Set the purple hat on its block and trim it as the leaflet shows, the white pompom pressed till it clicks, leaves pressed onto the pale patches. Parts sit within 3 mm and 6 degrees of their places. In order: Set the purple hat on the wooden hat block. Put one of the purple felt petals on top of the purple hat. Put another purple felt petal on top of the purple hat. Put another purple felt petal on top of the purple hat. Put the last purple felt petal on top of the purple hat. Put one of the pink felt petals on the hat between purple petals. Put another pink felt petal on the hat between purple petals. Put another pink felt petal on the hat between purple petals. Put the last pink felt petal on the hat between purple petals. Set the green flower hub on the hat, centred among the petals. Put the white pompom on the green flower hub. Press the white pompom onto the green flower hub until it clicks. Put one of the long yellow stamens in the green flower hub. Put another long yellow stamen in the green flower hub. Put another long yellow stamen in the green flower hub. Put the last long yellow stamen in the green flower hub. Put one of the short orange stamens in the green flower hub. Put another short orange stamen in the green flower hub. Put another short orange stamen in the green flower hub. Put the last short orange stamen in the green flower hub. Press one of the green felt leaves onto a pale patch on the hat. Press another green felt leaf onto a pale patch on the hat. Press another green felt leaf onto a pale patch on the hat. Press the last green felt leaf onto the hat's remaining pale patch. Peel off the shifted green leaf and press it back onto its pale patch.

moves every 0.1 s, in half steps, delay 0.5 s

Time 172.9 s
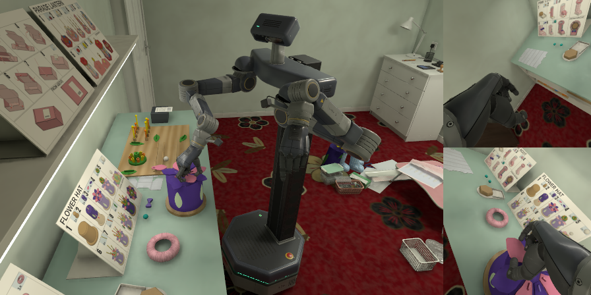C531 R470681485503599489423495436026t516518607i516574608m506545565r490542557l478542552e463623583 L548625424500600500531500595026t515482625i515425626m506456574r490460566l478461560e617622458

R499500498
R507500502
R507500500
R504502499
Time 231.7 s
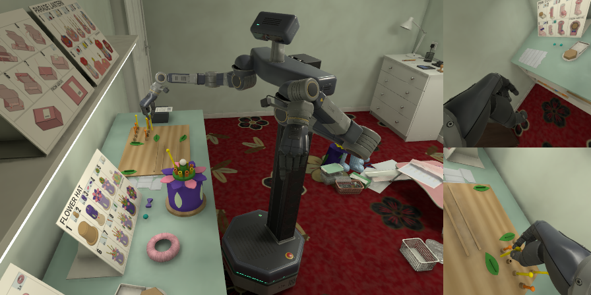C531 R400683635503600502421504439000t515538625i516554626m507544565r490541558l478541553e491639674 L548625425500600500531500595026t515482625i515425626m506456574r490460566l478461560e618622458

R552452385503492498500e448458459
R551454383503492498500e440460445
R551456383503492498500e437458435
R551456383503492498500e440452425
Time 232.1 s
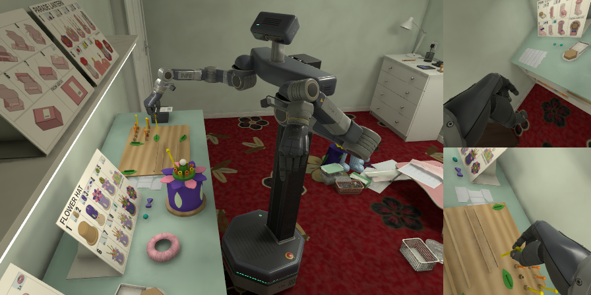C531 R415669607506600506425508434000t515538625i516554626m507545564r490542558l478541552e486630673 L547625424500600500531500595026t515482625i515425626m506456574r490460566l478461560e618622458

R548454383503492498500e443454415
R548458383503492498500e447460400
R547460381503492498500e455456392
R547460381503492498500e465458384
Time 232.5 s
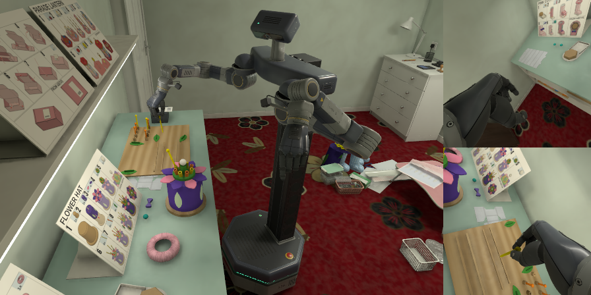C531 R425660584506599509429511431000t515538625i516554626m507545564r490542558l478542552e476622665 L547625424500600500531500595026t515482625i515425626m506456574r490460566l478461560e618621459

R546462380504492499500e474464377
R546466380504492499500e486468376
R543468379503492500500e498472372
R542470378502492499500e510478368
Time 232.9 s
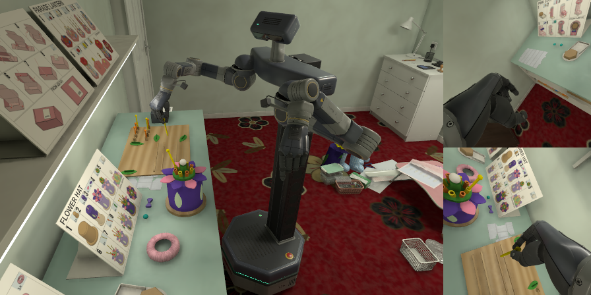C531 R437650554508599513434515426000t515538625i516554626m507545564r490542558l478542552e461610640 L547625424500600500531500595026t515482625i515425626m506456574r490460566l478461560e618622458

R540476376503492498500e525482365
R540482376503492500500e538488366
R533494376503492500500e551498366
R525508382503492500500e562508372
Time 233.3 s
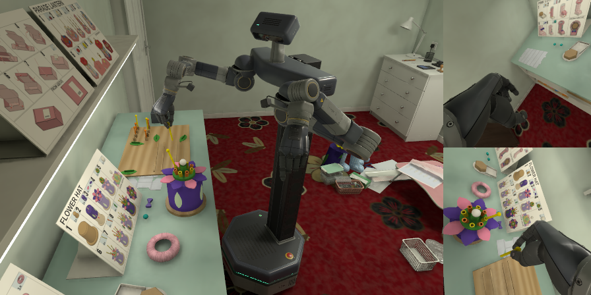C531 R446642530508598517438518424000t515538625i516554626m507545564r490542558l478542552e458603619 L547625424500600500531500595026t515482625i515425626m506456574r490460566l478461560e618622458

R508534417503492500500
R492552459501494502500
R486540488
hold
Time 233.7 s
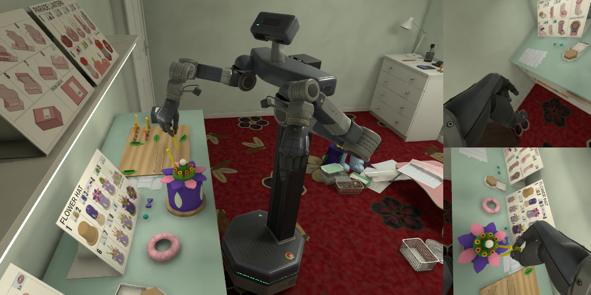C531 R455637502508597521443522421000t515538625i516554626m507545564r490542558l478542552e464599589 L547625424500600500531500595026t515482625i515425626m506456574r490460566l478461560e618622458

hold
hold
hold
hold
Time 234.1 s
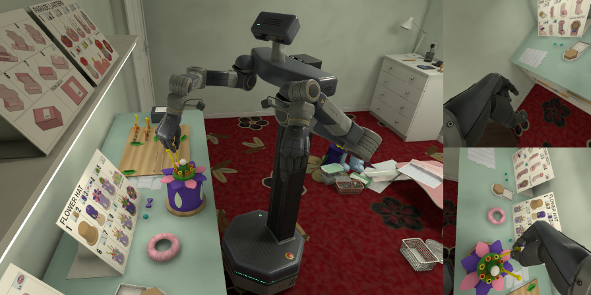C531 R458644482508597524448525418000t515538625i516554626m507545564r490542558l478542552e474603569 L548625424499600500531500595026t515482625i515425626m506456574r490460566l478461560e618621458

R501500504t502508497i501493498
hold
hold
hold
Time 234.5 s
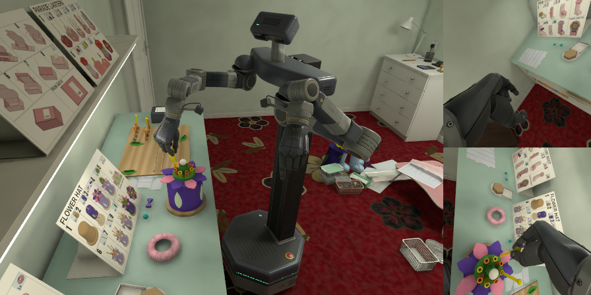C531 R456645482507597524448524418000t515538625i516554626m507545564r490542558l478542552e474604569 L547625424500600500531500595026t515482625i515425626m506456574r490460566l478461560e618621458

hold
R504514509497500500500
R506530515494500502500
R506532515
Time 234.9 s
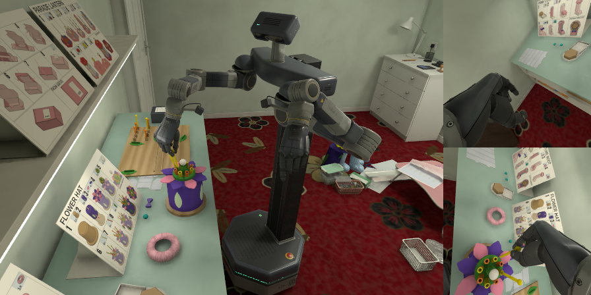C531 R456646482507597524448524418000t515539624i516555626m507545564r490542558l478542552e473604569 L547625424500600500531500595026t515482625i515425626m506456574r490460566l478461560e618621458

R505528514497500500500
R504524509
R503520508
R503516508
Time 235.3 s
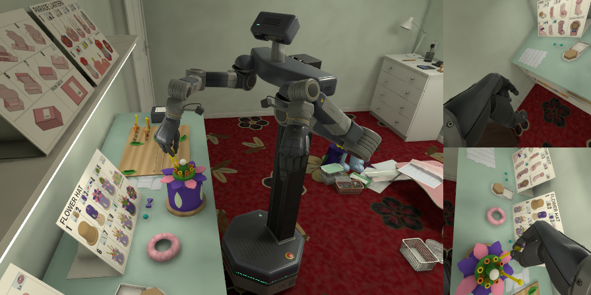C531 R457648483507597522448523418000t515539624i516555626m507545564r490542558l478542552e471606572 L548625424500600500531500595026t515482625i515425626m506456574r490460566l478461560e618621458

R504516509
R503518510
R502516509
R502508506
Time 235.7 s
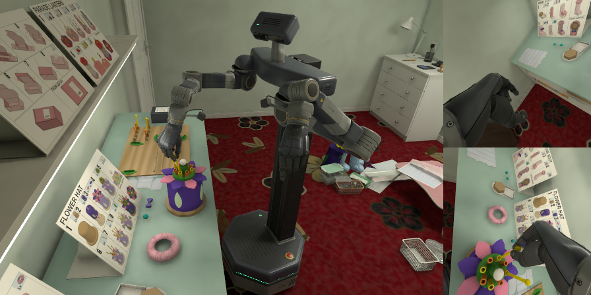C531 R457654485507598520448521417000t515539624i516555626m507545564r490542558l478542552e469609574 L547625424500600500531500595026t515482625i515425626m506456574r490460566l478461560e618621458

R502502503
hold
Rt501506498
Rt501505499i501494498
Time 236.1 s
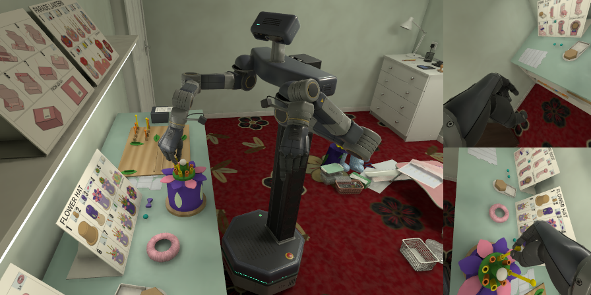C531 R458658486507598520448521417000t515539624i516555626m507545564r490542558l478542552e467611576 L548625424500600500531500595026t515482625i515425626m506456574r490460566l478461560e618621458

Rt500502499i500498499
Rt500499500i500501500
Rt500498500i500503500
Rt500497500i499503500
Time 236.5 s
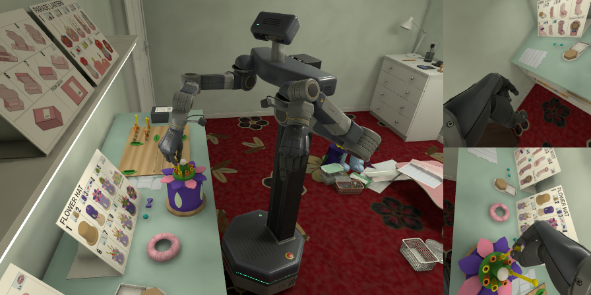C531 R458659486507598520448521417000t515539624i516555626m507545564r490542558l478542552e467612576 L548625424500600500531500595026t515482625i515425626m506456574r490460566l478461560e618621458

Rt500496500i499504500
Rt500491500i499509500m500500502r500500503l500499502
Rt500493500m500497505r500500504l501497503
Rm500499504r500499503l500499503
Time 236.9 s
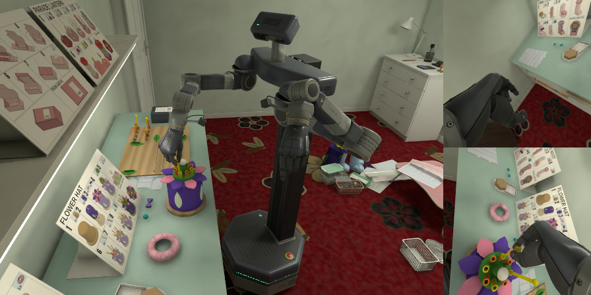C531 R458659486507598520448521417000t515537624i516556626m507545564r490542558l478542552e467612576 L547625424500600500531500595026t515482625i515425626m506456574r490460566l478461560e618621458

Rr500500502
Rm500500502r500500502l500500502
Rm500500502r500500502
R502496503r500500502
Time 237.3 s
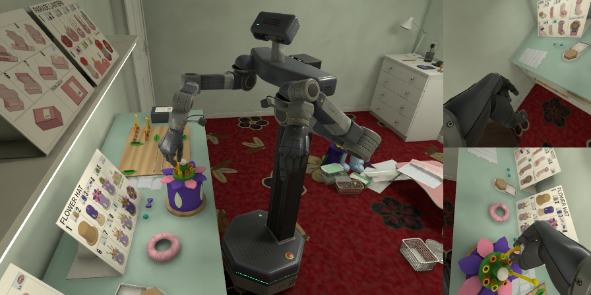C531 R458659486507598520448521417010t515530624i515564626m507544567r490542560l478540554e467612576 L547625424500600500531500595026t515482625i515425626m506456574r490460566l478461560e618621458

R500482500m499500502r500500502l500500502
R498466494m499500502
R498460491m500500502r500500502
R496460498t500499500m500500502r500499501l501500501
R485466526498502501500m500500502l501500501
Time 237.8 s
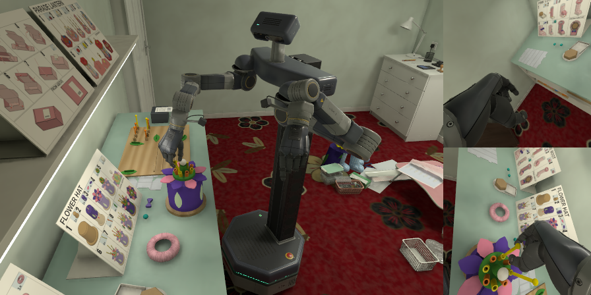C531 R458659486507598520448521417012t515528624i515566626m507543570r490541563l478539557e467612576 L547625424500600500531500595026t515482625i515425626m506456574r490460566l478461560e618621458

R469470560498506501500r500499501e473484552
R455474595497506500500e460486584
R448478618496506501500e457494614
R446486626496508501500e464502620
